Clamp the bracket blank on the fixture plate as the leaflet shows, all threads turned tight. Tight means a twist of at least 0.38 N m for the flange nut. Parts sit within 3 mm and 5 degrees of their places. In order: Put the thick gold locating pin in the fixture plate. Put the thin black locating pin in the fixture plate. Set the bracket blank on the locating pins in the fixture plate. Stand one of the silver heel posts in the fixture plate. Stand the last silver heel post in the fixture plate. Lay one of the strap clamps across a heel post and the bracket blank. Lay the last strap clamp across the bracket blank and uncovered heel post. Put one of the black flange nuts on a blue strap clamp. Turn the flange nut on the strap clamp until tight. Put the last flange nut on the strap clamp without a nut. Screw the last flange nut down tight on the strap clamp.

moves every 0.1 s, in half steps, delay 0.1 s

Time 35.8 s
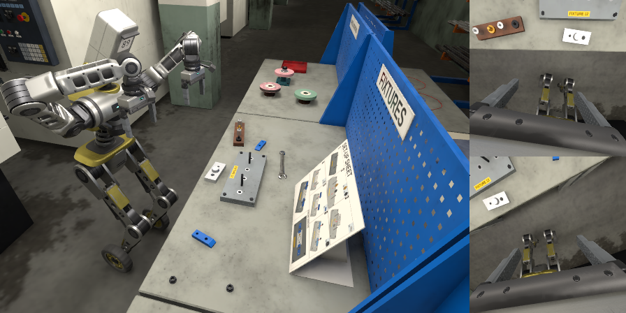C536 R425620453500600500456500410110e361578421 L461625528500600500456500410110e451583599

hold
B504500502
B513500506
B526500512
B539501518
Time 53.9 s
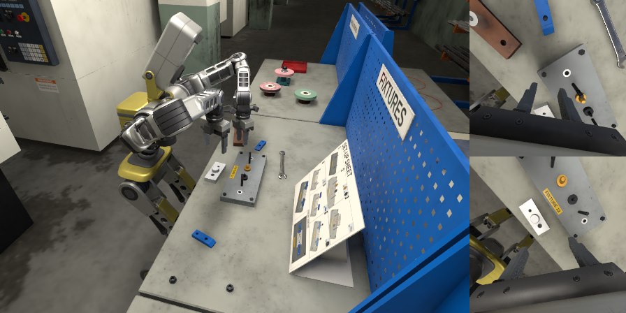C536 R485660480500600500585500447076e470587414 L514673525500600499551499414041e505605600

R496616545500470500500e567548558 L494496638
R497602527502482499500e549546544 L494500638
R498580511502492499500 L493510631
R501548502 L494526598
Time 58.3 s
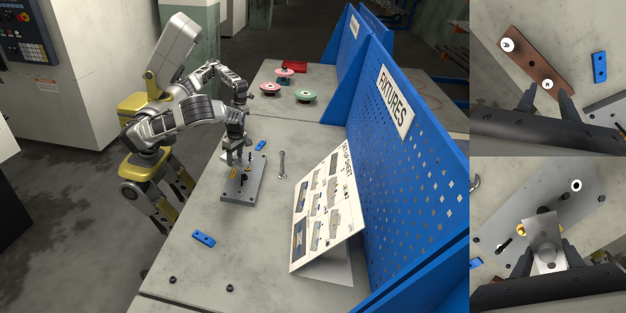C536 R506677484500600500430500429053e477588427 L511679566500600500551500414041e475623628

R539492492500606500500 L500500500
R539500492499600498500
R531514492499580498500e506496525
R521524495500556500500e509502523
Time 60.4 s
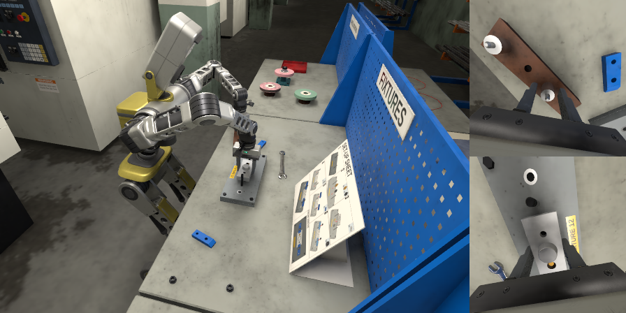C536 R518688482500600500403500524053e482592435 L512690566500600500551500414041e475625628

hold
L500500500500500500460
L500500500500500500460
L500500500500500500473
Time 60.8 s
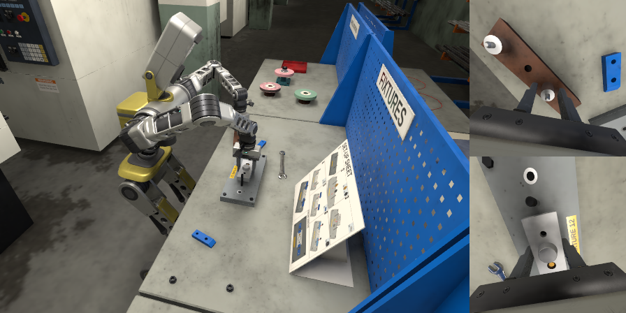C536 R518689482500600500403500524053e482592435 L512690566500600500551500414027e475625628

hold
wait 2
R500502500500500500514
hold
R500502500
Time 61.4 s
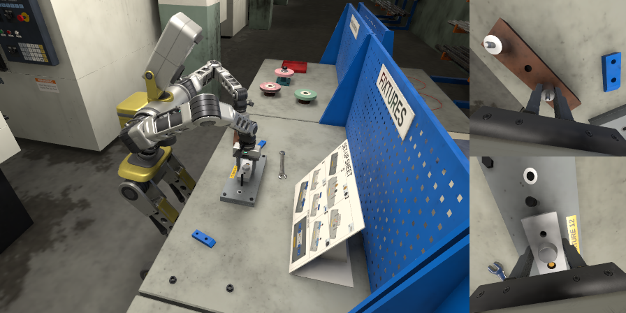C536 R518689482500600500403500524067e482592435 L512690566500600500551500414023e475625628

hold
R496486495500504500500 L500488500
R491458484500512500500 L500468500
R479446454500530500497e464468447 L504456478
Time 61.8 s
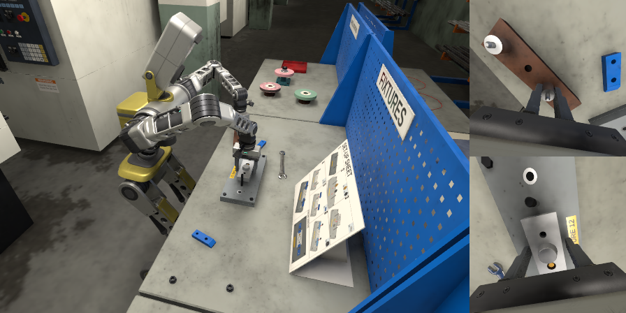C536 R517688481500600500403500525067e482591434 L512689566500600500551500414023e475625628

R461456415500554500500e448484401 L514458441
R449476389501572502497e436508371 L525470405e598440437
R442486379501580502500e424530365 L528480386e608436414
R442492379500580500496e413548366 L529486380e602446399
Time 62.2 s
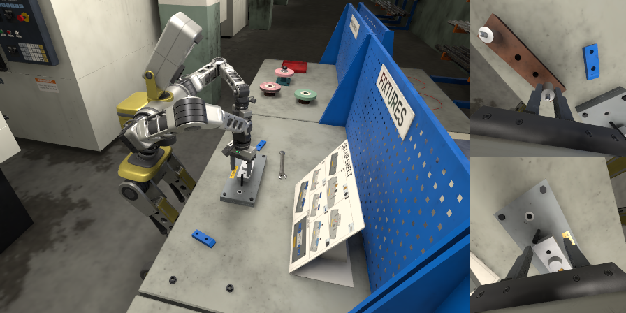C536 R510679466500600500418500557061e471588416 L514681555500600500551500414023e487618621

R441496377500580500500e401562377 L530492377e592460392
R443500376498582501497e390568392 L530496377e578472387
R441502377498582501500e380574412 L531498379e566482386
R441502377498580501497e372574429 L527504394e549492398
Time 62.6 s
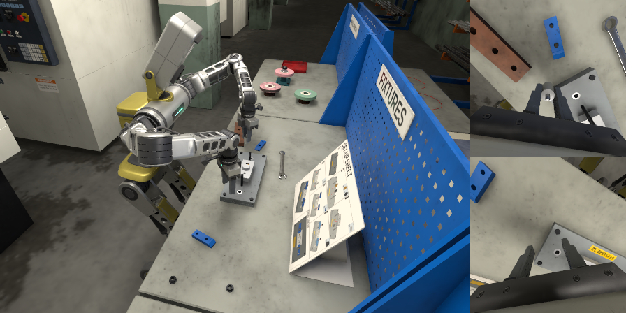C536 R496678437501600501472500596054e444604385 L521679526499600501551501414023e510607592

R443504376500580503500e371578448 L519512417
R444510378500580503497 L512516449
R443516381498578501500 L508514480
R452526404498564501500 L503506498
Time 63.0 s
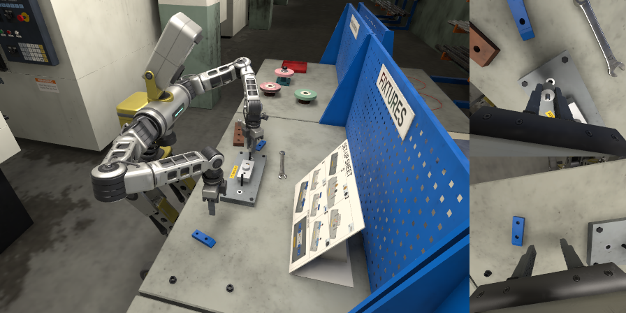C536 R484679411501600501530499596048e417620378 L525682511500600500551500414023e515608580

R469542436498542501500
R484544465498522501500
R494528485
R499512496 L500500500
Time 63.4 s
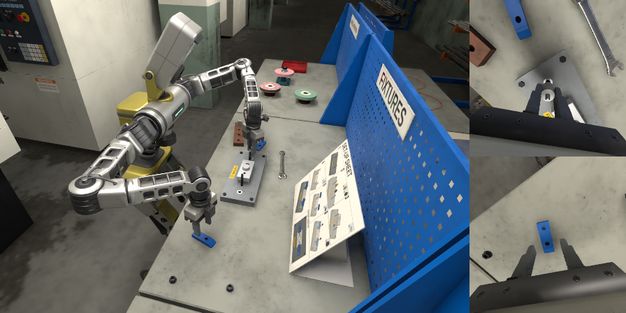C536 R478687399500600500555499584048e409625378 L525682511500600500551500414023e515608580

hold
hold
hold
L499502498
L499506498
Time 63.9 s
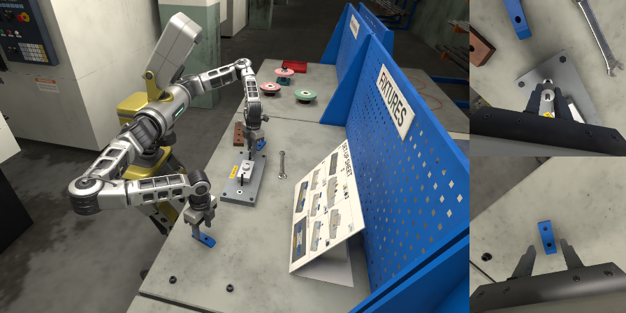C536 R478687399500600500554500584048e409625378 L525682511500600500551500414023e515608580

L499512498
L500516500
L500518500
L500520500
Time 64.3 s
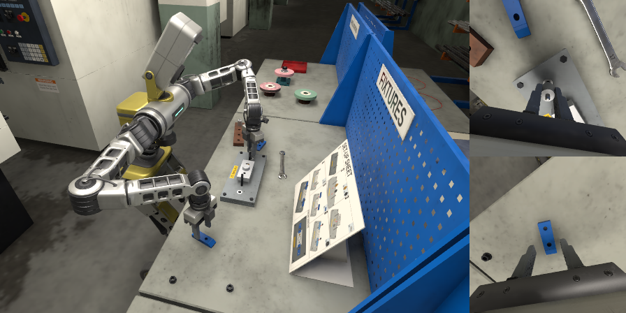C536 R478687399500600500554500584048e409625378 L525685511500600500551500414023e515610579

L500520500
L500518500
L500510500
hold
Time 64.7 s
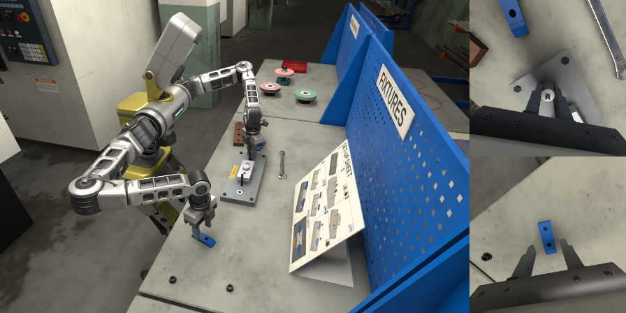C536 R478687399500600500554500584048e409625378 L525689511500600500551500414023e516612579

hold
L500504500500500500511
hold
hold
hold
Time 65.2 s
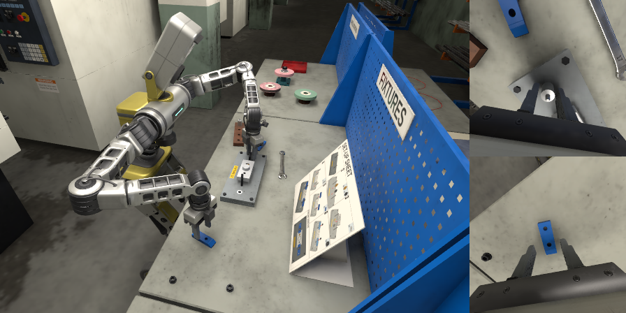C536 R478687399500600500554500584048e409625378 L525689511500600500551500414034e516612579

L498482501
L500452503
L497428527498506501500
L491422563498512504500
